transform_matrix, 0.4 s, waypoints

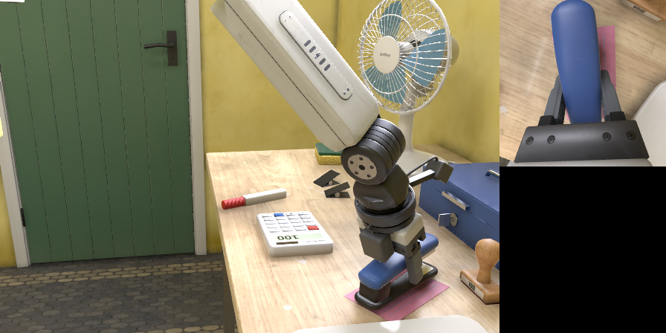R 711 -100 35, 36 22 -91, 53 -85 0, 35. Camera 437 -625 352, 14 94 -30, 99 -14 0
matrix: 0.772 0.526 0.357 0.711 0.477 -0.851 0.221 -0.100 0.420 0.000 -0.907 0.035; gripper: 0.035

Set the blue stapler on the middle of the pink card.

matrix: 0.772 0.525 0.358 0.711 0.477 -0.851 0.221 -0.101 0.421 0.001 -0.907 0.032; gripper: 0.058
